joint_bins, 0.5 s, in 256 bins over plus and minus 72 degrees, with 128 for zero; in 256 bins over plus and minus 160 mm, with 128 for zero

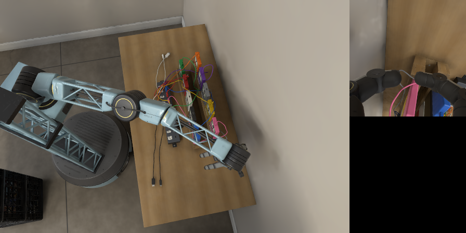R joints 79 77 -53 25 68 92 127, 166 -946 210, 31 2 -95, -66 72 -20, 19, tips 0 -22 157, 30 125 157, 0 21 160, -30 125 157. Torso joints 514. Base. Camera -185 -818 1420, 32 14 -94, 39 -92 0

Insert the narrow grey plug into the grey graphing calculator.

121 132 130 133 126 119 122 33 128 128 128 128 128 128 128 128 128 128 128 128 128 128 128 128
